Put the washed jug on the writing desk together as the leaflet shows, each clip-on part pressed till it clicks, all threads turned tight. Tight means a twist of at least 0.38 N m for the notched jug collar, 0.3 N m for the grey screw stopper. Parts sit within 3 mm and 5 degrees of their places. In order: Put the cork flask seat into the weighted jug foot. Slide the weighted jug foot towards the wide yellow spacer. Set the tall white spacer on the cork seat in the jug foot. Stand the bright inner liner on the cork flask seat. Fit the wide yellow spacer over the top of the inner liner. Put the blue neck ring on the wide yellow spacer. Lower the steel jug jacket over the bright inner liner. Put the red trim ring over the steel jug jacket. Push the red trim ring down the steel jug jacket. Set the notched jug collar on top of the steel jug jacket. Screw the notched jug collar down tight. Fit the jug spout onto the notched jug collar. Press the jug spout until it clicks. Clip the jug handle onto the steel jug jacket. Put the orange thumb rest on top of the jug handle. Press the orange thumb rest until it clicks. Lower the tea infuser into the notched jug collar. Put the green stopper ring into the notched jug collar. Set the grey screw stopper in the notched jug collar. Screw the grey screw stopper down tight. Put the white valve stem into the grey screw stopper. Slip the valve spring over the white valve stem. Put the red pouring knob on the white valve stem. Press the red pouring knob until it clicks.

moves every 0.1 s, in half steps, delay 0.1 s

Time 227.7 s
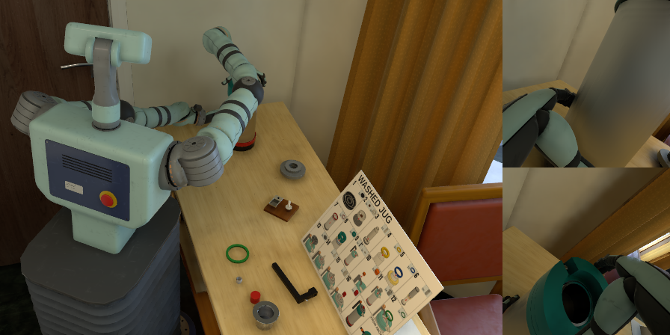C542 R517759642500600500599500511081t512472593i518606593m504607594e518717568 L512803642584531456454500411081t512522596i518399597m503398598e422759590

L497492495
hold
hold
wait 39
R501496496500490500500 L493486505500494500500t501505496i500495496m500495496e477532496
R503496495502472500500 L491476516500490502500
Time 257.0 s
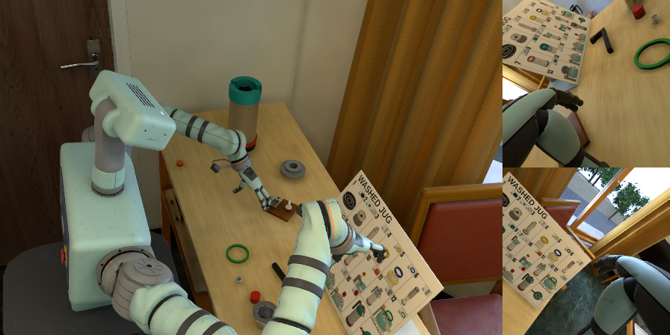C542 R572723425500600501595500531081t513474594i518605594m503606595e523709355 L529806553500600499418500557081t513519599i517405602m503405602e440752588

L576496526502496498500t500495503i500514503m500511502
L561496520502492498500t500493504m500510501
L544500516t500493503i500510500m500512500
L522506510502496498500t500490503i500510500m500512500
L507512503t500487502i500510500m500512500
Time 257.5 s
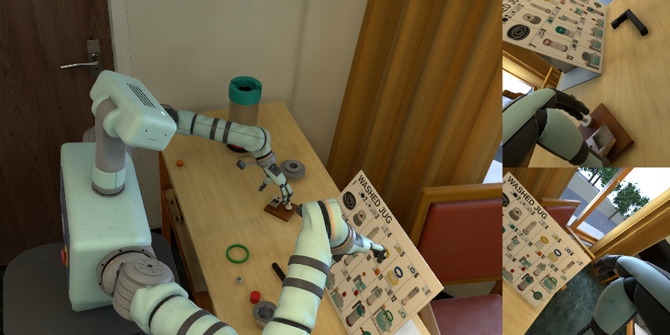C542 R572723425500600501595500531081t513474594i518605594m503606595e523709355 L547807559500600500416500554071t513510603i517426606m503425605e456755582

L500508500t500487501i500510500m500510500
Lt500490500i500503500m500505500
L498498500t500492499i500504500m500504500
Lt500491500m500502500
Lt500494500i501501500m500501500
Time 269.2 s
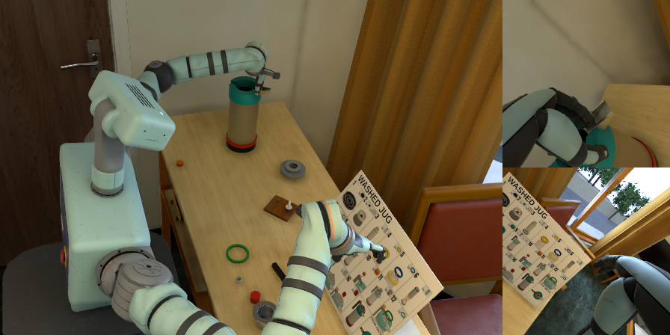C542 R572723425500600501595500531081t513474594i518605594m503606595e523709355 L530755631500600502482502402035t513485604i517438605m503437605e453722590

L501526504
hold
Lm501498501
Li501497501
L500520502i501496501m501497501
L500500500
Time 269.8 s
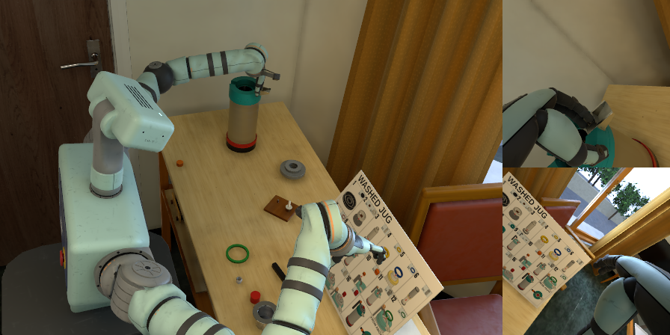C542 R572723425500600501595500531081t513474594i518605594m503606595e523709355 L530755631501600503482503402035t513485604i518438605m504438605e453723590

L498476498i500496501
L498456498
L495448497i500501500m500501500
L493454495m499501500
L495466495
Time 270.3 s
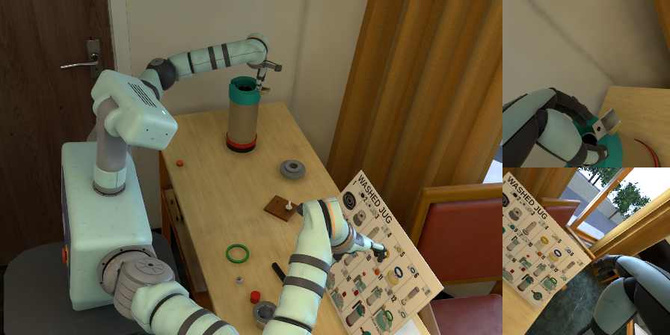C542 R572723426500600501595500531081t513474594i518605594m503606595e523709355 L530747631500600500482500402038t513485604i518435606m504435606e454720589

hold
L500496500
hold
hold
hold
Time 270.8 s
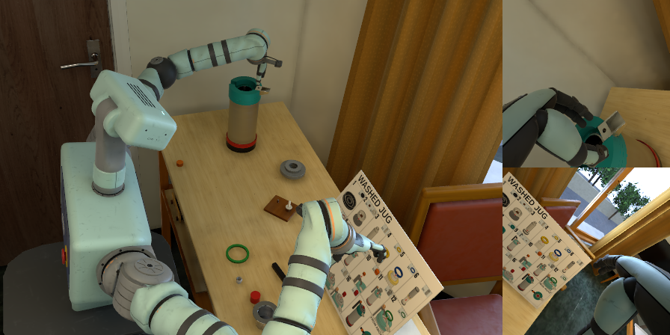C542 R572723426500600501595500531081t513474594i518605594m503606595e523709355 L530744631500600500481500402037t513485604i518436606m503436606e455718589

Lt500502500i499497500m500504498
Lt500510501i498489501m501517489
Lt500519500i496480499m501523475
Lt500522499i496480498m502522463
Lt500516498i497486497m501512472
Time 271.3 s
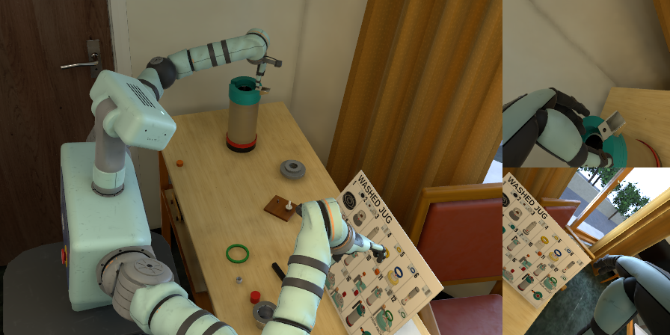C542 R572723425500600501595500531081t513474594i518605594m503606595e523709355 L530744631500600501482500402047t513498605i515421606m504457587e455718589

Li498494498
Lm500501495
Lm500500496
Lt500498500i500501500m500499497
L500500490t500494502i500506502
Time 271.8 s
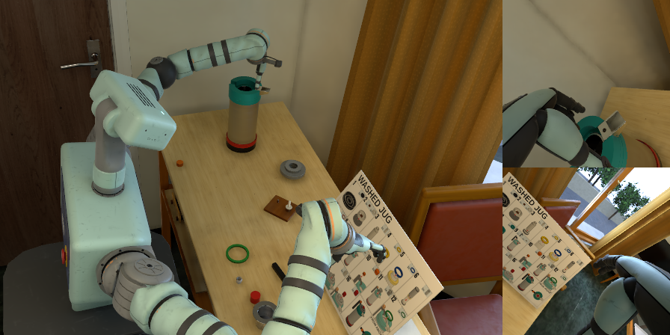C542 R572723425500600501595500531081t513474594i518605594m503606595e523709355 L530744631500600501482500402058t512510603i513414605m505464564e455718589

L502504479t500498501i500499500
L506510458500502500500
L512518436500504500500e500502500
L516526417500508500500t500501500
L519532402498510498500
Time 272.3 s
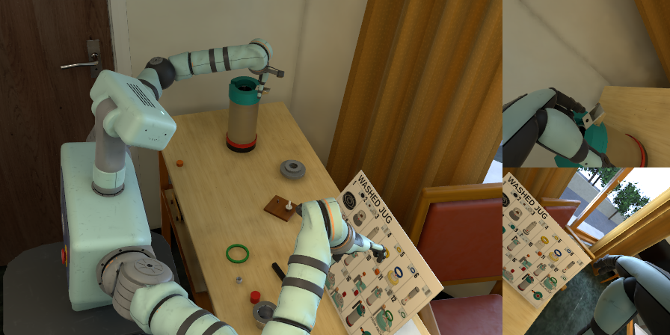C542 R572723426500600501595500531081t513474594i518605594m503606595e523709355 L533748620500600501479501402056t512507604i513414605m505463563e454719589

L520536398498512500500
L522536398498512500500
L523536400498512500500
L521534400500514500500
L521536400500514500500
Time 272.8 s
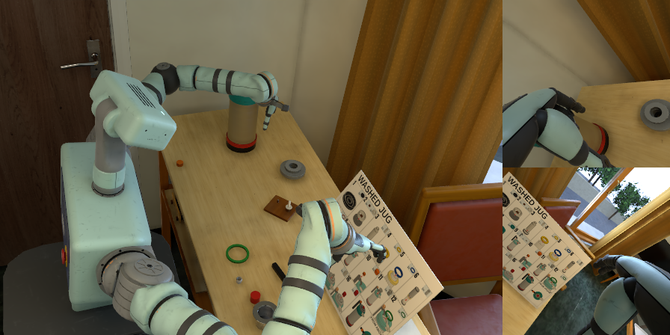C542 R572723425500600501595500531081t513474594i518605594m503606595e523709355 L539759592500600501468501405057t512508604i513414605m505463563e458722588

L521536400498512500500
L521536400498514500500
L519538402498514500500
L519538402498514500500
L521538402500516498500
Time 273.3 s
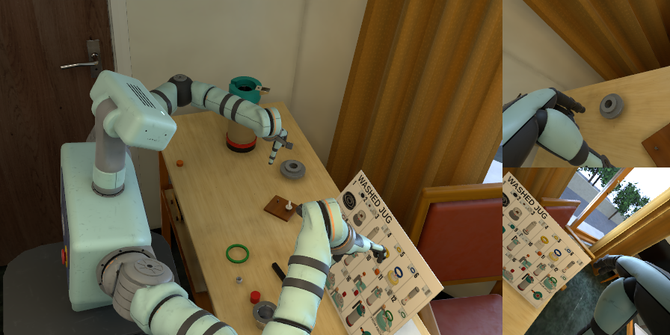C542 R572723425500600501595500531081t513474594i518605594m503606595e523709355 L545770565500600500456500410057t512508604i513414605m505463563e469728583

L521538402500516498500
L519538402498516500500
L520538404498518500500
L521538402500518500500
L519538402500518500500
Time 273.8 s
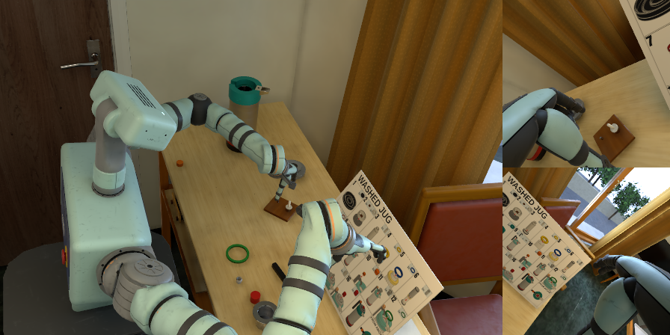C542 R572723425500600501595500531081t513474594i518605594m503606595e523709355 L552782537500600501442500418057t512508604i513414605m505463563e483736572

L520538404498520498500
L520538404498520498500
L520538404500520498500
L520538404500520498500
L522538404498520498500
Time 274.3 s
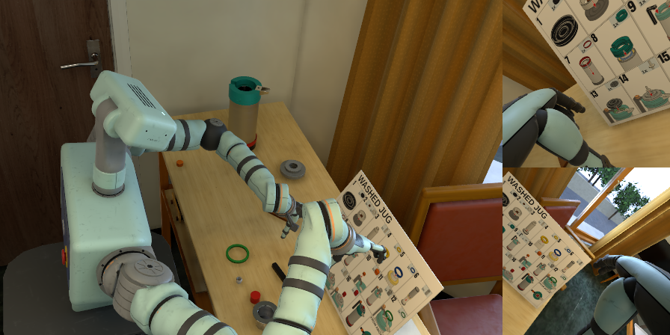C542 R572723425500600501595500531081t513474594i518605594m503606595e523709355 L559793510500600501428500430057t512508604i513414605m505463563e494744554

L522538404498522498500
L520538404500522498500
L520538406500522498500
L519536413498520498500
L516528427498514498500
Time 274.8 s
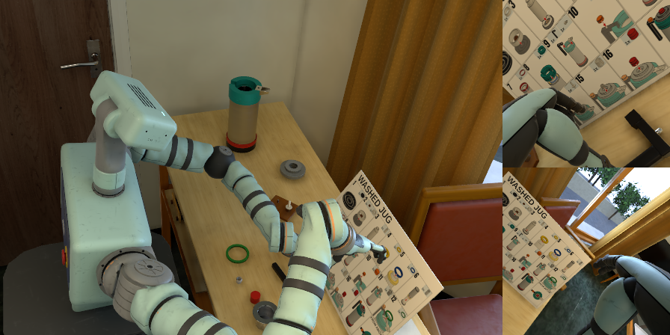C542 R572723425500600501595500531081t513474594i518605594m503606595e523709355 L565805483500600500416500446057t512508604i513414605m505463563e500751533

L512522447500508498500
L506520470
L500518490
hold
L498500502
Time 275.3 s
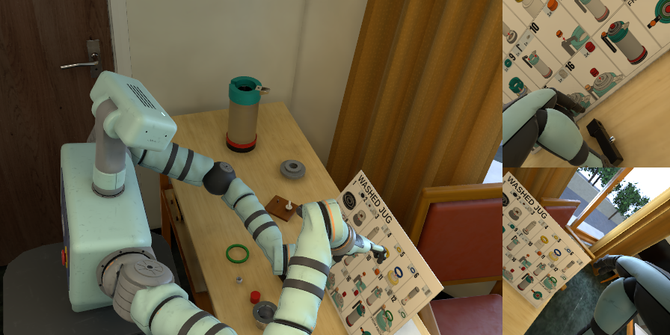C542 R572723425500600501595500531081t513474594i518605594m503606595e523709355 L568812473500600500413500450057t512508604i513414605m505463563e501754519

hold
hold
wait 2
L496496503
L495496505
hold
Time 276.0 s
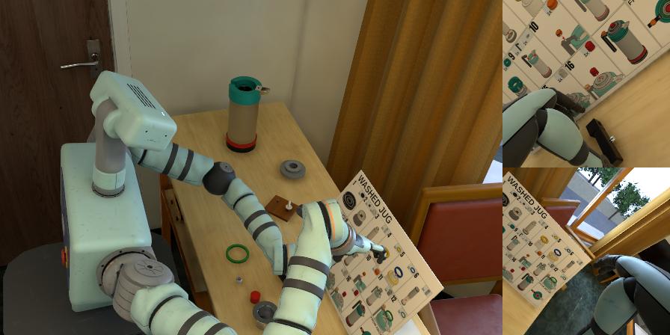C542 R572723425500600501595500531081t513474594i518605594m503606595e523709355 L568812473500600500413500450057t512508604i513414605m505463563e501754519

hold
hold
L496510503t500493500i500505500
L496524503500502502500
L496526501t500494500i500504500
L496522501t500495500i500500499
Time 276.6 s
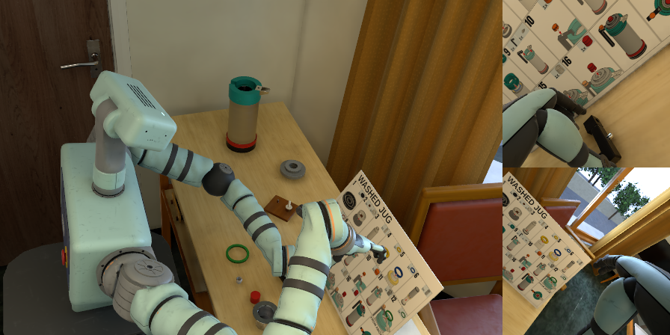C542 R572723425500600501595500531081t513474594i518605594m503606595e523709355 L568815473500600500413500451049t513503604i513420606m505463563e500755519

L496512503t500494500i500498498
Lt500498500i500493498
Lt500497501i500498500m500500498
Lt500495500i500501500m500500497
L498496500t500495500
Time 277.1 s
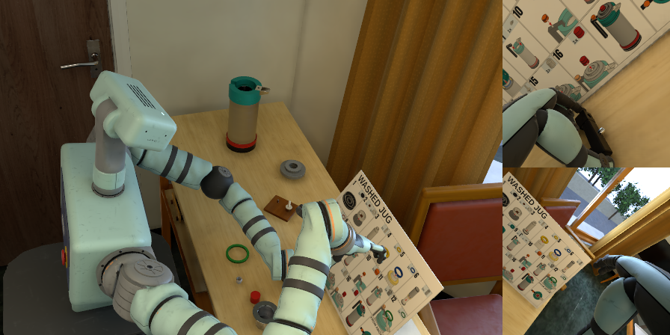C542 R572723425500600501595500531081t513474594i518605594m503606595e523709355 L568818473499600500413500451045t513498605i513417606m505463562e500757518

Lt500502500i500500499m500500501
Lt500499500i500501500
Lm501500500
Lt500496500i500503501m500500498
Lm500500497
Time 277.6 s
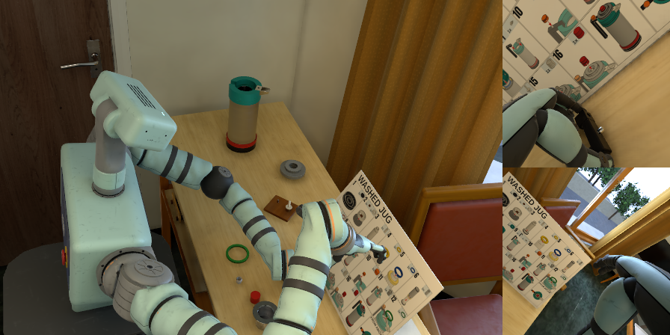C542 R572723425500600501595500531081t513474594i518605594m503606595e523709355 L568818473499600500413500451042t513496605i513420606m506463561e500757518

hold
hold
L496480503t500498500i500501500e507486503
L496460503
L495440505505500503500t500499500
L493426507509500506500i500501500m500500501
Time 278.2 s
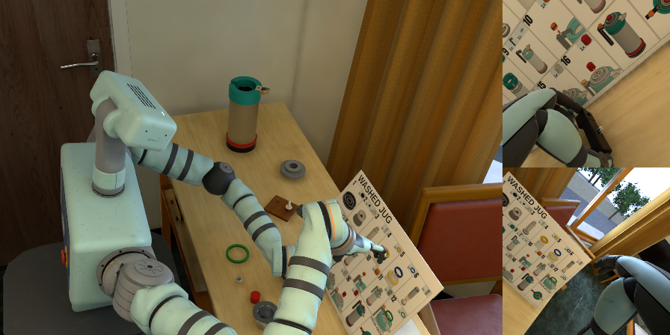C542 R572723425500600501595500531081t513474594i518605594m503606595e523709355 L567813474499600501413500451041t513495604i513420606m505463559e501754520

L492418510514500507500
L489416516518500509500
L486418523521500512500e514458499
L481424528523500512500m500500501e513456502
L476436535525500513500
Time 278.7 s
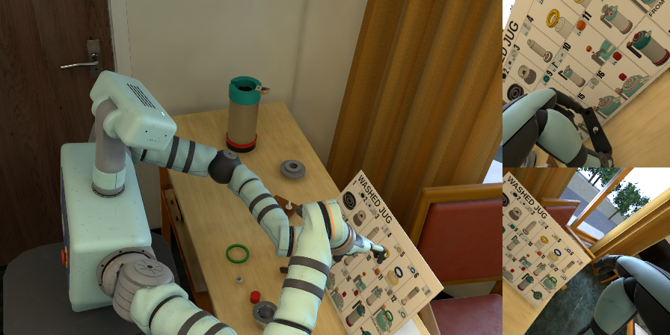C542 R572723425500600501595500531081t513474594i518605594m503606595e523709355 L565791478491598516413500452042t513496604i513419606m505463560e504745521

L476450542523498514500
L477468537516498509500
L482484530509500504500e504480520
L487492517505500503500
L493496505
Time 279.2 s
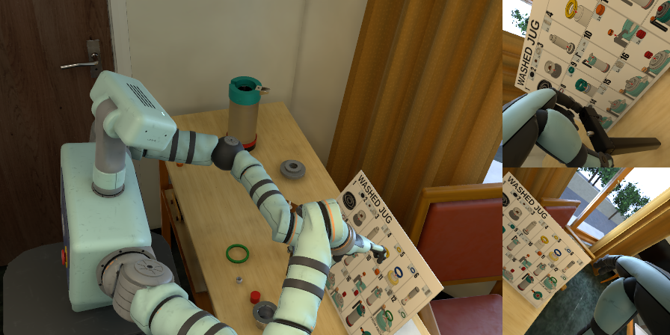C542 R572723425500600501595500531081t513474594i518605594m503606595e523709355 L559782488483594531413500452042t513496604i513419606m505463560e506736526

Lt501500500i499500500
hold
L496496503t500498500i500502500
L496494511t500491500i501510501m500500499
L492490522500502500500t500482499i501518501m500500497
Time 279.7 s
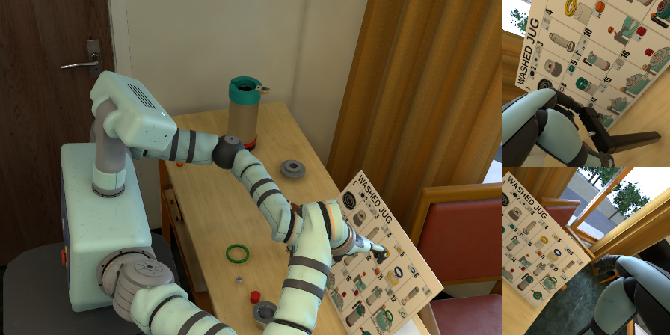C542 R572723425500600501595500531081t513474594i518605594m503606595e523709355 L559782488483593531413500451041t513496604i512420605m505463560e506736526

L484482542498508500500t501477498i501522501
L478474565498514500500m500500497
L472468585498518500500t501477497i501523499m500500497
L466464595498520500500i501523499
L462462597498522500500m500500498
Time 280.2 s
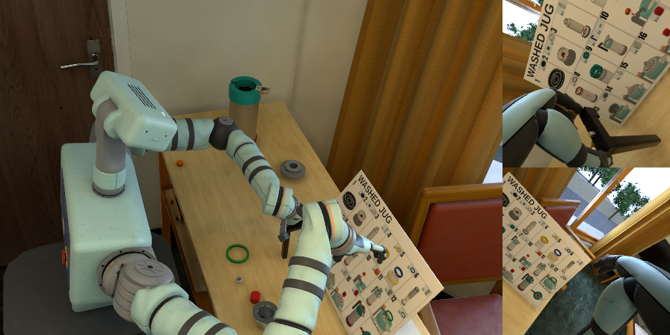C542 R572723425500600501595500531081t513474594i518605594m503606595e523709355 L554776504487594531408499462039t513493605i512421606m505463556e502734544

L462462597498522500500m500500498e436506600
L460462598498520500500e429506594
L458462598498520502500e422500589
L458464598498520502500t502478497m500499499
L458464598498520502500
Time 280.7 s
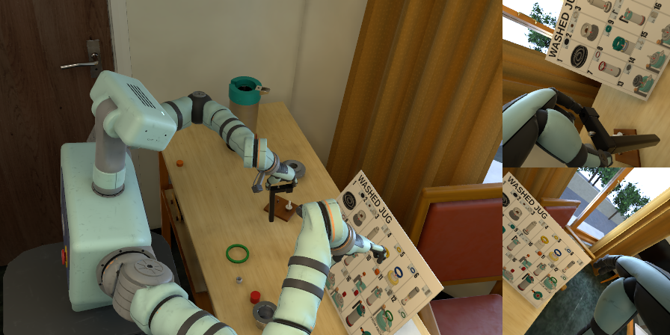C542 R572723425500600501595500531081t513474594i518605594m503606595e523709355 L544766531493595531402499482038t513493605i512421606m505463554e483734572

L458466596498518502500
L458466596496516503500
L456466596496516501500
L456466595498516500500
L456470595498516502500e405476525
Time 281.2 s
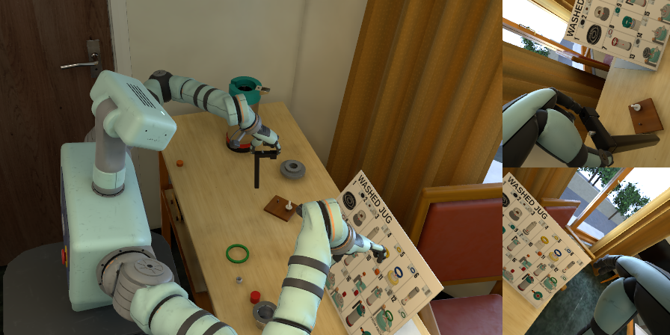C542 R572723425500600501595500531081t513474594i518605594m503606595e523709355 L532758558498596529400498499039t514493605i512421606m505462553e455729589

L456472596498514502500
L456472596498514502500
L456472596498514502500
L456476596498512502500
L456476596498512502500
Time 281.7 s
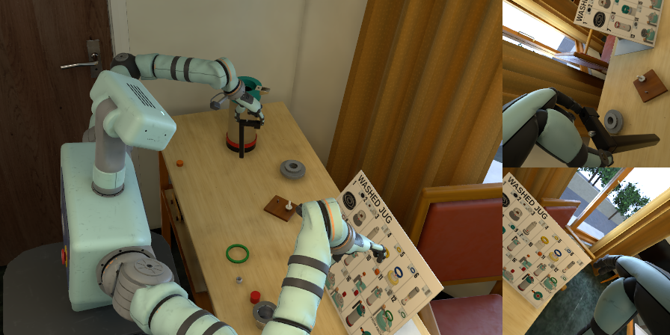C542 R572723425500600501595500531081t513474594i518605594m503606595e523709355 L521751585500596527401496513039t514493605i512421606m505462553e429719593

L458478596498512502500
L458482598498510502500e470478492
L459486600500510502500
L461488600500510502500
L463492601498508502500
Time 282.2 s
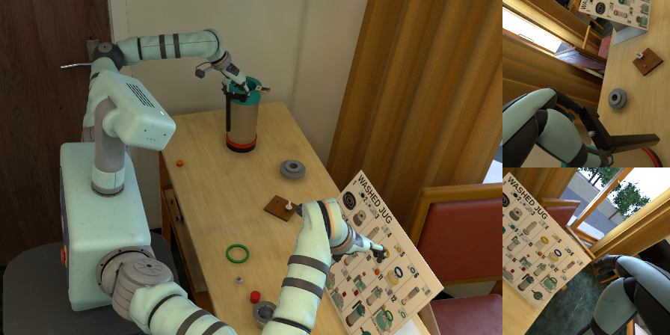C542 R572723425500600501595500531081t513474594i518605594m503606595e523709355 L510746612501597524403495523039t514493605i512421606m505462553e417710590

L465498601
L471504598
L475508591502496502500
L484512573502494502500
L492514553
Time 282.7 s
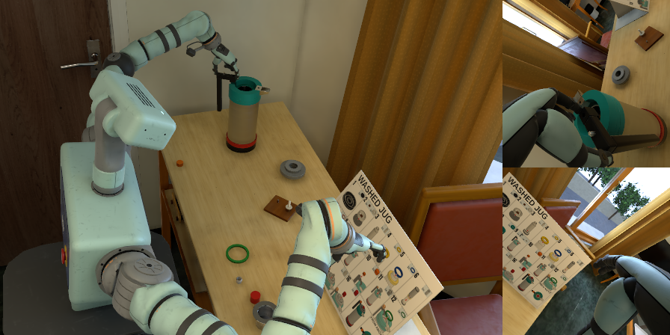C542 R572723426500600501595500531081t513474594i518605594m503606595e523709355 L501747641502597523403496524039t514493605i512421606m505462553e426720593

L497516527503498504500t500478497i502523500
L501518506
L502510498502498502500
hold
hold
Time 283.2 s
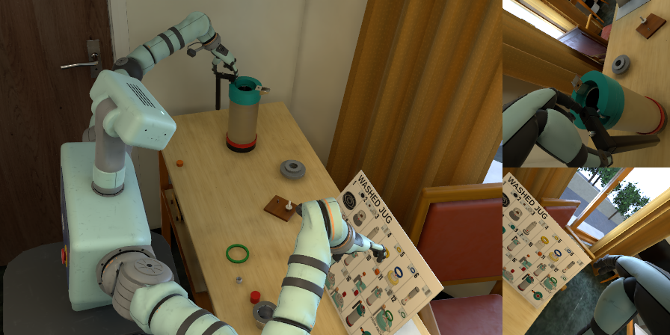C542 R572723426500600501595500531081t513474594i518605594m503606595e523709355 L501751646500597523403495522039t513493605i513421606m505462553e429723593

hold
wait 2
L499496494
L498496492
hold
hold
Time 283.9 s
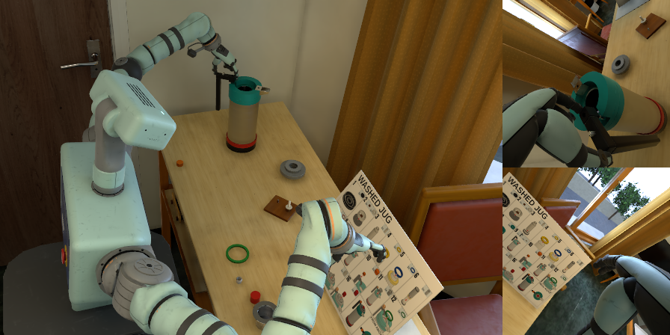C542 R572723426500600501595500531081t513474594i518605594m503606595e523709355 L501751645500597524403494522039t513493605i513421606m505462553e429723593

L499496496502500502500
L502498498505500503500
L500498498505500503500
L500498498
L500498498502500502500
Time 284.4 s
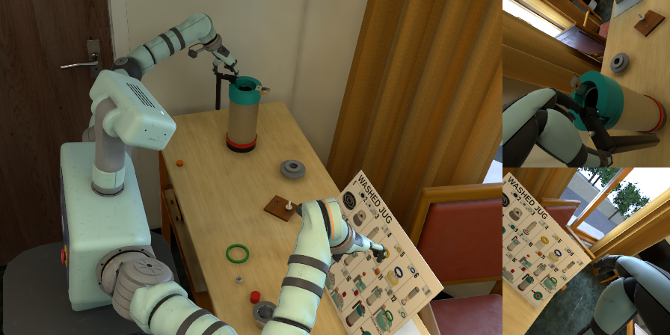C542 R572723426500600501595500531081t513474594i518605594m503606595e523709355 L502752645498596526403492522039t513493605i513421606m505462553e429723593

hold
L497496496
Lt502478497
hold
hold
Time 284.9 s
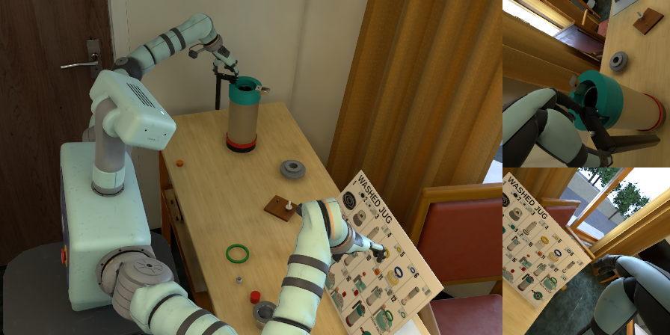C542 R572723426500600501595500531081t513474594i518605594m503606595e523709355 L502752645497596527403491522039t513493605i513421606m505462553e429723593

hold
L497500496
L497506496
L497508496
L497508496
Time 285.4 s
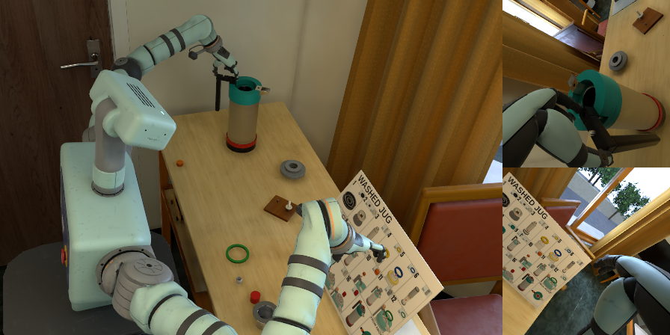C542 R572723426500600501595500531081t513474594i518605594m503606595e523709355 L502753645497596527403491522039t514493605i513421606m505462553e429723593

L498506498
L498506498
L497508496
L497508496
L498508498
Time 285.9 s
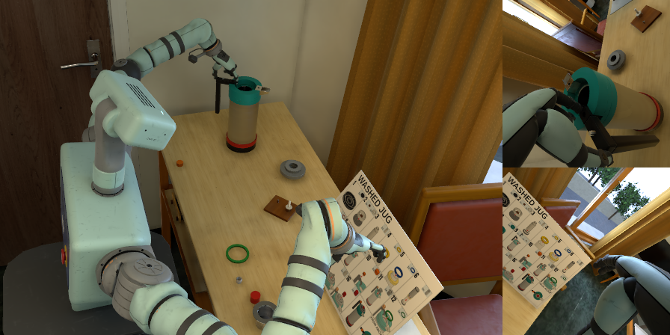C542 R572723426500600501595500531081t513474594i518605594m503606595e523709355 L502756645497596527403491522039t514493605i513421606m505462553e428724593

L498504498
hold
L497498496500500502500
hold
L498498498
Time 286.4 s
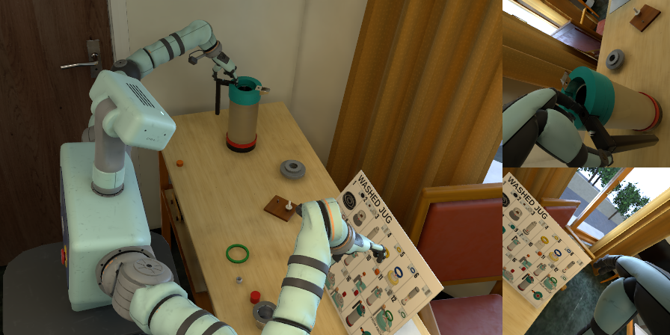C542 R572723425500600501595500531081t513474594i518605594m503606595e523709355 L502757645497596527403491522039t514493605i512421606m505462553e428725593

L498498500500502502500t503465491i503538495
L500498500500504502500t504455485i505549489
L498500500t504454484i505550488
L498502500500500502500t504453482i507551486
L498506500
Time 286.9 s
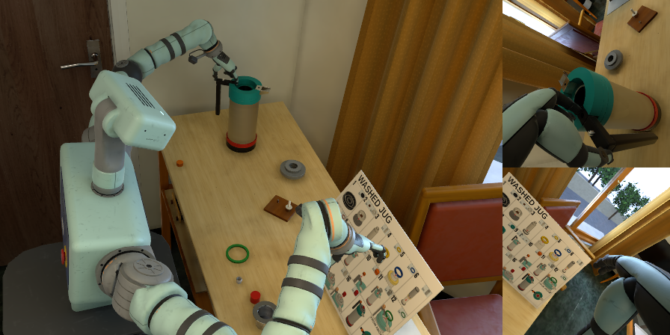C542 R572723425500600501595500531081t513474594i518605594m503606595e523709355 L502757645496596527403490524037t515491605i510421605m505462553e429725593

L498510500t503454483i508551487
L500512500
L500514502
L500516502t501455483i508552487
hold
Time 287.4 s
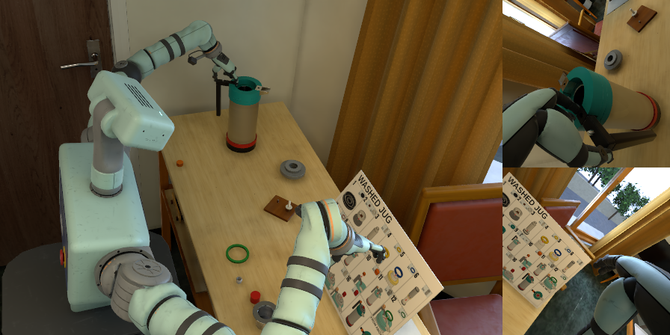C542 R572723425500600501595500531081t513474594i518605594m503606595e523709355 L501758645497596527403490524037t515491605i510420605m505462553e429726593

hold
hold
L500514502
L500518502
L498522502
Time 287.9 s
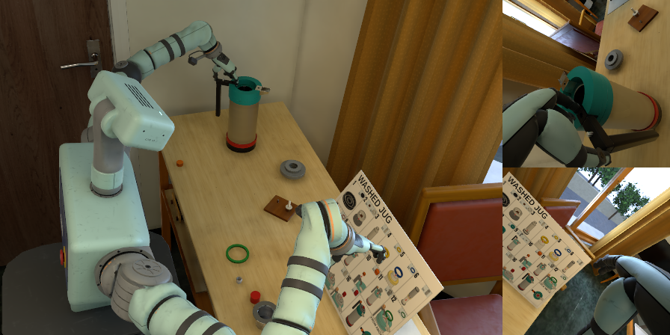C542 R572723425500600501595500531081t513474594i518605594m503606595e523709355 L502758645498596527403491524038t512492604i511421605m505462553e429726593

Lt505453482i506550487
L500520502
hold
hold
L500508498t504463490i503539495
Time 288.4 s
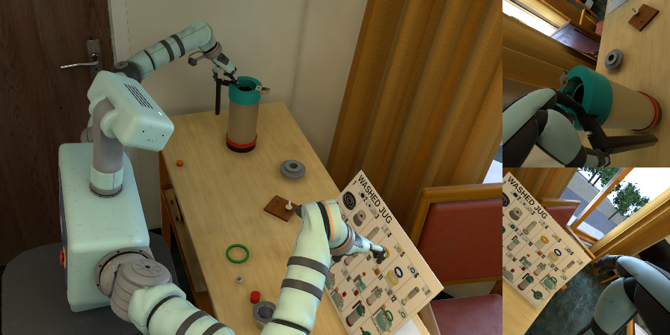C542 R572723425500600501595500531081t513474594i518605594m503606595e523710355 L502759645497596527403491523038t511492604i513421604m505462553e429726593

L499500496t501487499i500514501
L500500498t500501500i500499500
Li501498500
L497500496t500501500i501497500
Li500497500
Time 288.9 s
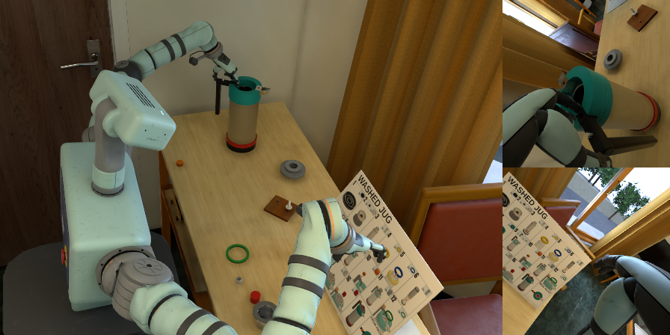C542 R572723426500600501595500531081t513474594i518605594m503606595e523709355 L502759645496596527403489524043t510496604i512418605m505462553e429726593

Lt501504500i501495500m500500501
Lt502513499i501492499m500501505
Lt502511500i501491498m500502506
L499494496t501506500i501491497m500501506
L499482496i501490496m500500505
L500466498t500498500
